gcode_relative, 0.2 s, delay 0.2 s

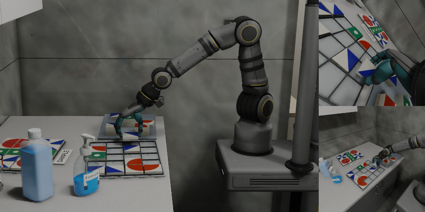R 488 61 955, 0 0 -100, 100 7 0, 46, tips 13 8 104, 18 67 105, 3 68 105. Base. Camera 416 1590 1490, -2 -96 -27, -100 2 1

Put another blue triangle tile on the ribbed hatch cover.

G91 G1 X0.0 Y0.0 Z0.0 A0.0 B0.0 C0.0 S31.9
